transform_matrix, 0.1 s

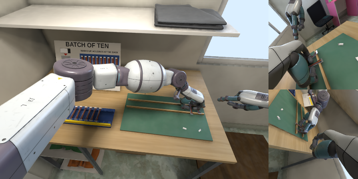R 616 -532 90, 41 -10 -91, 57 80 17, 0, tips 44 96 117, 40 136 150, 8 49 80. L 651 -330 9, 0 -9 -100, 10 99 -9, 7, tips 24 -39 133, 26 -77 135, 9 -55 93. Base. Head 0 46. Camera 202 0 631, 70 0 -72, 0 -100 0
right matrix: -0.709 0.575 0.409 0.616 0.593 0.799 -0.096 -0.532 -0.382 0.175 -0.907 0.090; gripper: 0.000; thumb: 0.044 0.096 0.117; index: 0.040 0.136 0.150; middle: 0.008 0.049 0.080
left matrix: -0.995 0.102 -0.002 0.651 0.102 0.991 -0.090 -0.330 -0.007 -0.090 -0.996 0.009; gripper: 0.007; thumb: 0.024 -0.039 0.133; index: 0.026 -0.077 0.135; middle: 0.009 -0.055 0.093
base: 0.000 0.000 0.000
head: -0.001 0.798

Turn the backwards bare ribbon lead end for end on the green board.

right matrix: -0.708 0.575 0.409 0.616 0.593 0.799 -0.096 -0.532 -0.382 0.175 -0.907 0.090; thumb: 0.045 0.096 0.118
left matrix: -0.995 0.103 -0.002 0.650 0.103 0.991 -0.090 -0.329 -0.007 -0.090 -0.996 0.016; gripper: 0.002; thumb: 0.024 -0.042 0.133; index: 0.027 -0.072 0.135
